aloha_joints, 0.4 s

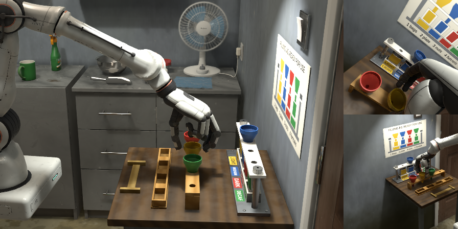R joints -8 7 110 -12 30 -2, 654 98 101, 0 0 -100, 100 9 0, 65, tips 21 23 177, 34 109 178, 9 110 178, -14 57 93, -30 56 84. Torso joints 375. Base. Camera 754 -1206 694, -12 93 -35, 99 13 1
[-0.140, 0.121, 1.916, -0.209, 0.528, -0.027, 0.48, 0.021, 0.023, 0.177, 0.034, 0.109, 0.178, 0.009, 0.110, 0.178, -0.014, 0.057, 0.093, -0.030, 0.056, 0.084, 0.375, 0.000, 0.000, 0.000]

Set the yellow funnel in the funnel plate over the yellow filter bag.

[-0.141, 0.121, 1.916, -0.211, 0.528, -0.025, 0.41, 0.021, 0.028, 0.177, 0.034, 0.105, 0.178, 0.009, 0.105, 0.178, -0.014, 0.058, 0.093, -0.030, 0.056, 0.084, 0.375, 0.000, 0.000, 0.000]
